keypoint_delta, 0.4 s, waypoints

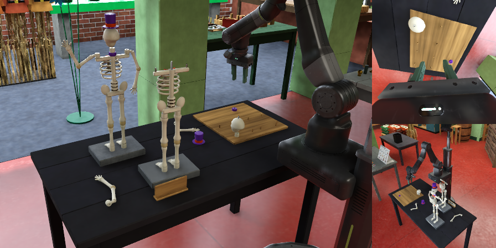R 260 560 1628, 9 99 11, -76 0 65, 46. Base. Camera 814, 1 44 90, 100 -3 0

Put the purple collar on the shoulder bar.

R510613607514494544499492521 B500500500
